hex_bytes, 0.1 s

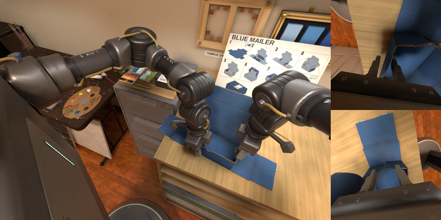R 260 526 258, 1 100 0, -54 1 -84, 52. L 119 564 279, 20 97 -12, 52 0 85, 31. Base. Camera 584, -2 76 65, 100 3 0

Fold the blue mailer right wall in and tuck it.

7FE80080580080080086482181D7267FA821866B4A800800800
